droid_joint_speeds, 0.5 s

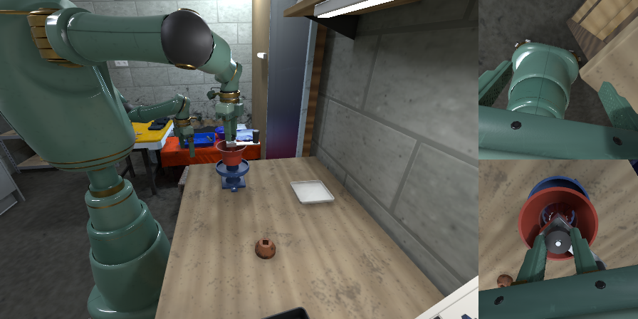R joints 90 60 -105 108 110 -89 136, 416 -305 196, 0 0 -100, 87 49 0, 30. L joints 23 -5 -48 88 61 -133 99, 347 -22 55, 0 0 -100, 0 -100 0, 110. Torso joints 467. Base. Camera 46 -913 473, 49 74 -46, 83 -56 -3

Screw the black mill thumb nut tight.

[0.00, 0.01, 0.00, 0.01, -0.01, 0.00, 0.02, 0.59, 0.00, 0.00, 0.00, 0.01, 0.00, 0.00, 0.00, 0.00, 0.000, 0.000, 0.000, 0.000]
